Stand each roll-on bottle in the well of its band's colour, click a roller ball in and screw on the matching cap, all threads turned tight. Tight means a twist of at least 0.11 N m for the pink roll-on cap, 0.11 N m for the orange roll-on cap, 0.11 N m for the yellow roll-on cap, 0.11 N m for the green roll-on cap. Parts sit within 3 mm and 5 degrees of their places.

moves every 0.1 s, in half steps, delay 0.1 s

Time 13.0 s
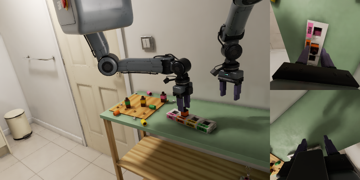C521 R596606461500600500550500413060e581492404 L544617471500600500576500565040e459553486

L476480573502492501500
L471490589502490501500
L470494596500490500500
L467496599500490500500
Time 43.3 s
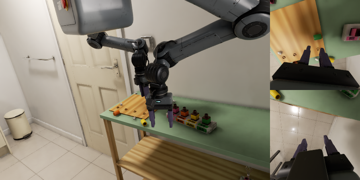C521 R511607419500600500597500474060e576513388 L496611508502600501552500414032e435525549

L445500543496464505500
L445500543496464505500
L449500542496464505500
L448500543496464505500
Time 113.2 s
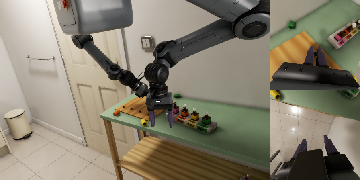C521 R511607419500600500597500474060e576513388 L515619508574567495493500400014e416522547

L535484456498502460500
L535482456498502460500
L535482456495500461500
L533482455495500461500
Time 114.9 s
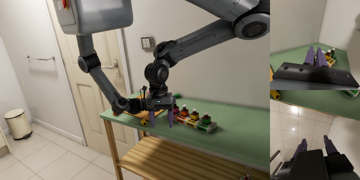C521 R511607419500600500597500474060e576513388 L536608481599490492492500400014e430551508

hold
L500506500
L500514500
L500516500
L501516498
L500516500
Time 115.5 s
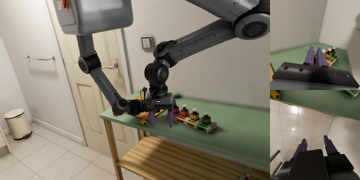C521 R511607419500600500597500474060e576513388 L536610481599490492492500400014e431552506

L500514500
L498516499
L498518499500500503500
L498518499
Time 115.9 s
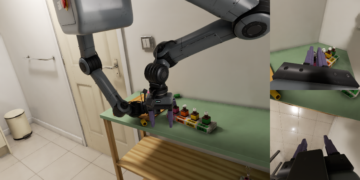C521 R511607419500600500597500474060e576513388 L536612481599488492492500400014e432552502

hold
hold
L498510499
L498504499
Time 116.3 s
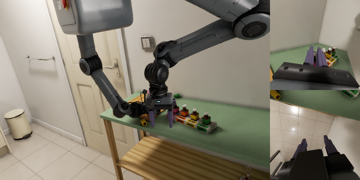C521 R511607420500600500597500474060e576513388 L536612481599487492492500400014e432553502

L500498500
L500494500
hold
L500496500
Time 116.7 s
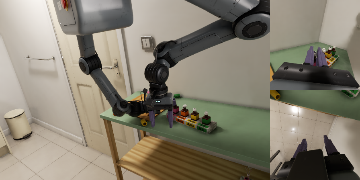C521 R511607419500600500597500474060e576513388 L536611481599490492492500400014e431552505

hold
hold
L500502500
L500506500
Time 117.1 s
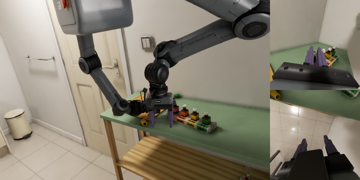C521 R511607419500600500597500474060e576513388 L536611481599490492492500400014e431552505

L500506500
L500506500
hold
hold
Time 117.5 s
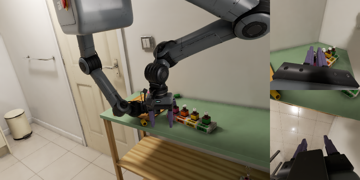C521 R511607419500600500597500474060e576513388 L536612481599489492491500400014e432552504

hold
L500502500502500501513
hold
L502502501499500502500
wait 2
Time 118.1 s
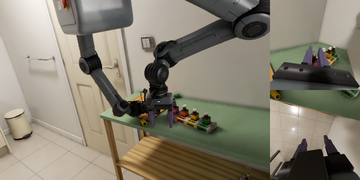C521 R511607419500600500597500474060e576513388 L536612481599490492491500400027e432552504

hold
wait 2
L501482498502500501500
L504466498501500506500
L508474499502498517500
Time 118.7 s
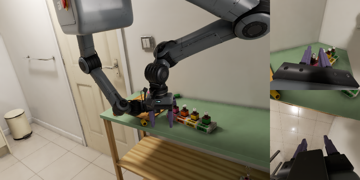C521 R511607419500600500597500474060e576513388 L537608481599492492491500400027e430551509

L512488494502496527505
L513498490501496534500
L513502490501498537500
L515502491503498538500
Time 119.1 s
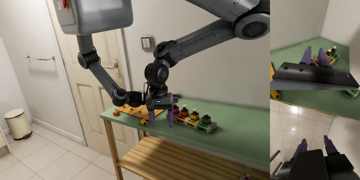C521 R511607419500600500597500474060e576513388 L539607479599516494494500400032e427546519

L513502490503496538500
L511502489501496537500
L513502490501496537500
L513502493501496537500
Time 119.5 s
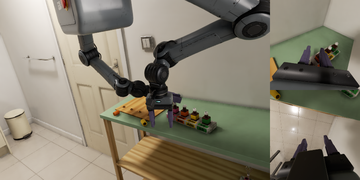C521 R511607419500600500597500474060e576513388 L542607477592540497497500400032e428545523

L512500491500496538500
L510502490500496538500
L510502490499496537500
L510500490499496537500
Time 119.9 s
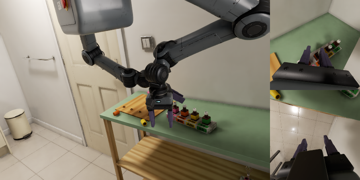C521 R511607419500600500597500474060e576513388 L544608475577564500500500400032e432545524

L510498490500496538500
L509498489499496537500
L509498489499496537500
L509498489499496540500
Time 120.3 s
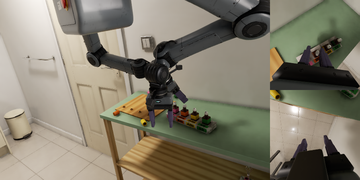C521 R511607419500600500597500474060e576513388 L547607473556583502503500400032e439547521

L509498489497496539500
L506498489497496536500
L503498490498498534500
L503498492500498526500
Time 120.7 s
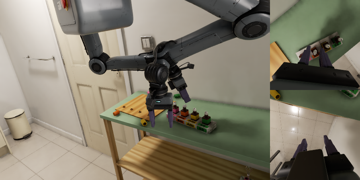C521 R511607419500600500597500474060e576513388 L548607471531595502506500400032e445553502

L502498494500498516500
L500498500499500507500
hold
hold
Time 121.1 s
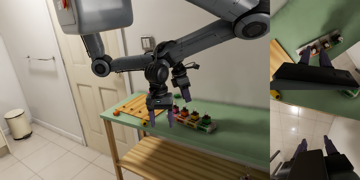C521 R511607419500600500597500474060e576513388 L548606470521598501506500400032e450554491

hold
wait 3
L500514500500496500500
L500526500500492500500
L500532503
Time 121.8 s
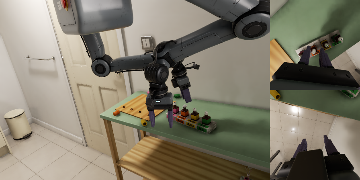C521 R511607419500600500597500474060e576513388 L549607470521598502508500400032e451554492

L500532503500496500468
L499524502
L500514500
hold
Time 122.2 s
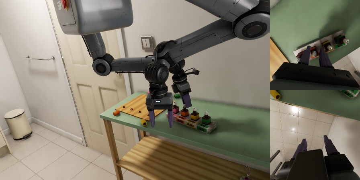C521 R511607419500600500597500474060e576513388 L549614470521598502511500401032e452554494

hold
hold
hold
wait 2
L500484500500500497500
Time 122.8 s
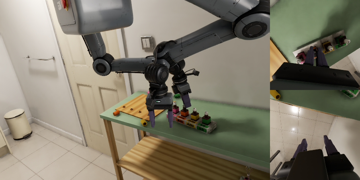C521 R511607419500600500597500474060e576513388 L549614470521598502511500401014e452554495

L500468500501502493500
L502476501504502482500
L502492501504504470500e475486580
L500500503503506464500e476478598
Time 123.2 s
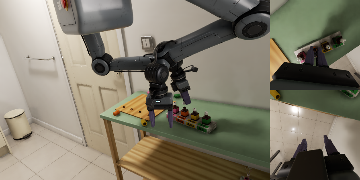C521 R511607419500600500597500474060e576513388 L549610470528596503510500401014e449553499

L498502499501506463500
L500502500501506463500
L499500502503506461500
L497500500503506461500e495480542
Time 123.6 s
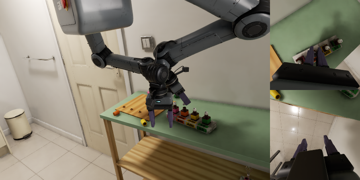C521 R511607419500600500597500474060e576513388 L549610470553585503506500400014e447547519

L497500500501506463500
L498498499500504462500
L500496500501504460500
L497498500503506461500
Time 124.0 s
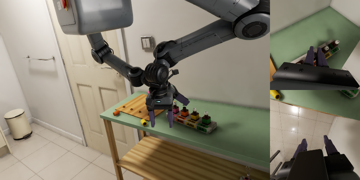C521 R511607419500600500597500474060e576513388 L548610470575566501502500400014e445544525

L496498499501506463500
L496496499499504463500
L496496499498504460500
L494496498498506460500
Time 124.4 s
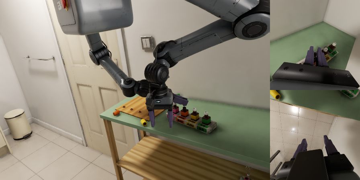C521 R511607419500600500597500474060e576513388 L548609470591542498498500400014e442546523

L495496496499506463500
L496496499497504465500
L494496498498504468500
L494498498500504474500
